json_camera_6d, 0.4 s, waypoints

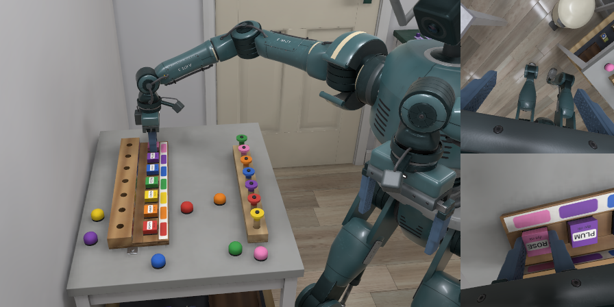R -230 -26 1467, 0 85 53, 11 53 -84, 32. L 259 110 759, 0 83 55, -64 -43 64, 110. Base. Camera 819, 0 -83 -55
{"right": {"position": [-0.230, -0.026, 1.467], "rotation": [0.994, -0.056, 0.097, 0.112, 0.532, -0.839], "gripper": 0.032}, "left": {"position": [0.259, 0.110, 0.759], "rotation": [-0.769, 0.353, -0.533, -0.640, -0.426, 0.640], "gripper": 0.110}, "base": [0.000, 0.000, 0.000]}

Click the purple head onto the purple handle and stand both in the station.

{"right": {"position": [-0.230, -0.026, 1.467], "rotation": [0.994, -0.053, 0.092, 0.106, 0.531, -0.840], "gripper": 0.043}, "left": {"position": [0.259, 0.110, 0.759], "rotation": [-0.769, 0.353, -0.533, -0.640, -0.426, 0.640], "gripper": 0.110}, "base": [0.000, 0.000, 0.000]}
